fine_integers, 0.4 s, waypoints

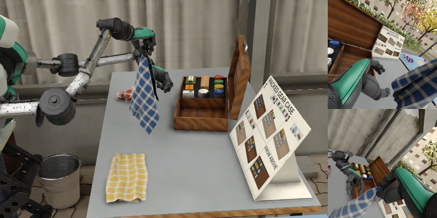R 625 115 1196, 29 25 -92, 70 61 38, 0, tips 15 33 125, 24 47 125, 6 47 126, -10 43 56, -22 42 51. L 661 208 1000, -17 -90 -41, -99 15 8, 49, tips 15 -15 124, 24 -79 126, 7 -79 125, -10 -40 66, -21 -39 59. Base. Camera 621 -1340 1702, 4 89 -46, 100 -6 -3
62548,11468,119598,12141,26689,5326,0,1550,3324,12486,2435,4700,12465,603,4665,12574,-993,4316,5582,-2184,4192,5125,66071,20804,99994,14054,-15531,8181,4922,1459,-1494,12438,2402,-7911,12550,668,-7922,12545,-979,-4024,6599,-2105,-3918,5935,0,0,0

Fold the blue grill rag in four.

62521,11450,119622,12163,26666,5356,0,1660,4914,11965,2146,4056,12242,520,3940,12171,-1004,4344,5560,-2134,4142,5151,65082,17800,100532,14064,-15525,8182,4923,1475,-1556,12438,2400,-7931,12552,664,-7929,12541,-983,-4026,6557,-2167,-3904,5930,6,-2,0
